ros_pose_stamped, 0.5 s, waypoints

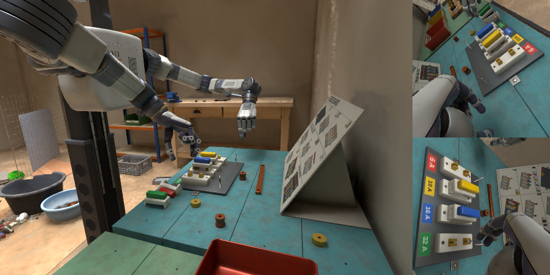R 402 -102 914, 27 -26 -93, 59 80 -5, 54, tips 15 13 125, 23 83 126, 6 81 126, -10 40 66, -22 40 59. L 509 242 898, 0 0 -100, -3 100 0, 13, tips 15 -27 125, 15 -67 125, 6 -43 74, -10 -40 66, -21 -39 60. Base. Camera 734 -684 1138, -38 89 -25, 92 38 -5
right_pose: {position: {x: 0.4018, y: -0.1025, z: 0.9142}, orientation: {x: 0.302, y: 0.934, z: -0.085, w: 0.173}}
right_gripper: {position: 0.0535}
right_thumb: {thumb_x: 0.0152, thumb_y: 0.0134, thumb_z: 0.1249}
right_index: {index_x: 0.0234, index_y: 0.0827, index_z: 0.1258}
right_middle: {middle_x: 0.0060, middle_y: 0.0812, middle_z: 0.1256}
right_ring: {ring_x: -0.0098, ring_y: 0.0404, ring_z: 0.0662}
right_little: {little_x: -0.0218, little_y: 0.0396, little_z: 0.0591}
left_pose: {position: {x: 0.5094, y: 0.2420, z: 0.8980}, orientation: {x: -0.014, y: 1.000, z: 0.000, w: 0.000}}
left_gripper: {position: 0.0128}
left_thumb: {thumb_x: 0.0147, thumb_y: -0.0271, thumb_z: 0.1246}
left_index: {index_x: 0.0154, index_y: -0.0666, index_z: 0.1251}
left_middle: {middle_x: 0.0062, middle_y: -0.0433, middle_z: 0.0737}
left_ring: {ring_x: -0.0099, ring_y: -0.0403, ring_z: 0.0662}
left_little: {little_x: -0.0215, little_y: -0.0388, little_z: 0.0596}
base: {forward: 0.0000, left: 0.0000, turn_left: 0.000}

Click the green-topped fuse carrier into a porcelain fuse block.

right_pose: {position: {x: 0.3888, y: -0.1562, z: 0.9066}, orientation: {x: 0.147, y: 0.984, z: -0.030, w: 0.099}}
right_gripper: {position: 0.0325}
right_thumb: {thumb_x: 0.0151, thumb_y: 0.0225, thumb_z: 0.1240}
right_index: {index_x: 0.0234, index_y: 0.0702, index_z: 0.1248}
right_middle: {middle_x: 0.0060, middle_y: 0.0701, middle_z: 0.1246}
right_ring: {ring_x: -0.0098, ring_y: 0.0407, ring_z: 0.0660}
right_little: {little_x: -0.0217, little_y: 0.0396, little_z: 0.0591}
left_pose: {position: {x: 0.5092, y: 0.2432, z: 0.8977}, orientation: {x: -0.014, y: 1.000, z: 0.000, w: 0.000}}
left_gripper: {position: 0.0126}
left_thumb: {thumb_x: 0.0148, thumb_y: -0.0273, thumb_z: 0.1247}
left_index: {index_x: 0.0153, index_y: -0.0663, index_z: 0.1251}
left_middle: {middle_x: 0.0062, middle_y: -0.0435, middle_z: 0.0732}
left_ring: {ring_x: -0.0099, ring_y: -0.0404, ring_z: 0.0654}
left_little: {little_x: -0.0213, little_y: -0.0388, little_z: 0.0597}
